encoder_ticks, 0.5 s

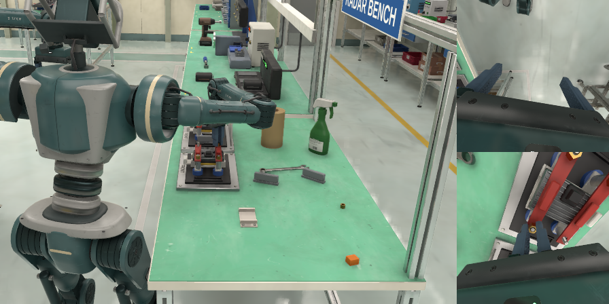R joints 75 50 -78 93 -99 91 168, 495 -269 945, 0 0 -100, -81 59 0, 13. L joints -15 127 37 123 -51 84 -132, 328 257 1162, 0 0 -100, 0 100 0, 110. Torso joints 428. Base. Camera -1142 -662 1619, 90 19 -39, 22 -97 3
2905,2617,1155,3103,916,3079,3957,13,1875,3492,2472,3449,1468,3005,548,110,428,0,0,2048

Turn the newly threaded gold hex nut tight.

2904,2620,1156,3101,920,3075,3880,23,1875,3492,2472,3449,1469,3005,548,110,428,0,0,2048
